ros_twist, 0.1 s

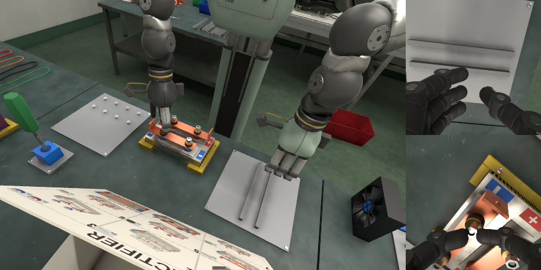R 538 -46 81, 17 16 -97, -72 -65 -23, 7, tips 0 -15 129, 23 87 140, 0 11 130, -23 92 138. L 525 282 119, 0 -1 -100, -100 -5 0, 13, tips 0 16 145, 23 -15 146, 0 -15 147, -23 -15 147. Base. Camera 903 200 517, -66 -23 -72, -44 89 12

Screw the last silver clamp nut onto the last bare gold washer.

right_twist: {linear: {x: 0.003, y: 0.005, z: 0.003}, angular: {x: -0.01, y: 0.01, z: -2.14}}
right_gripper: {position: 0.000}
right_thumb: {thumb_x: 0.000, thumb_y: 0.000, thumb_z: 0.000}
right_index: {index_x: 0.000, index_y: 0.000, index_z: 0.000}
right_middle: {middle_x: 0.000, middle_y: 0.000, middle_z: 0.000}
right_ring: {ring_x: 0.000, ring_y: 0.000, ring_z: 0.000}
left_twist: {linear: {x: 0.000, y: 0.000, z: 0.000}, angular: {x: 0.00, y: 0.00, z: 0.00}}
left_gripper: {position: 0.014}
left_thumb: {thumb_x: 0.000, thumb_y: 0.000, thumb_z: 0.000}
left_index: {index_x: 0.000, index_y: 0.000, index_z: 0.000}
left_middle: {middle_x: 0.000, middle_y: 0.000, middle_z: 0.000}
left_ring: {ring_x: 0.000, ring_y: 0.000, ring_z: 0.000}
cmd_vel: {linear: {x: 0.000, y: 0.000}, angular: {z: 0.00}}
